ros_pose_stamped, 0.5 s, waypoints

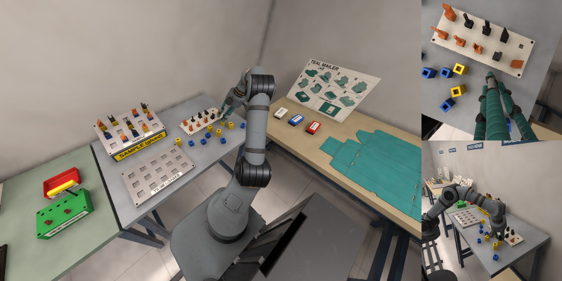R 499 -391 66, 33 22 -92, 88 -43 21, 32. Base. Camera 0 119 653, 51 -42 -75, -64 -77 0
pose: {position: {x: 0.4994, y: -0.3905, z: 0.0658}, orientation: {x: -0.820, y: -0.535, z: -0.201, w: 0.004}}
gripper: {position: 0.0317}
base: {forward: 0.0000, left: 0.0000, turn_left: 0.000}

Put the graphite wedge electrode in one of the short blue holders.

pose: {position: {x: 0.4999, y: -0.3905, z: 0.0810}, orientation: {x: -0.820, y: -0.535, z: -0.201, w: 0.004}}
gripper: {position: 0.0372}
